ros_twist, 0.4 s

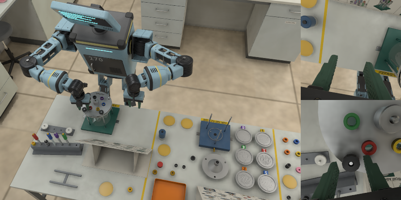R 413 -46 221, 0 0 -100, -17 99 0, 42. L 389 283 314, 1 0 -100, 0 -100 0, 45. Base. Camera 1203 547 1539, -58 -12 -81, -21 98 0

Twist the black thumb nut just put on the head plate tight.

right_twist: {linear: {x: 0.001, y: 0.001, z: -0.002}, angular: {x: 0.00, y: 0.00, z: 2.02}}
right_gripper: {position: 0.042}
left_twist: {linear: {x: 0.000, y: 0.000, z: 0.000}, angular: {x: 0.00, y: 0.00, z: 0.00}}
left_gripper: {position: 0.045}
cmd_vel: {linear: {x: 0.000, y: 0.000}, angular: {z: 0.000}}
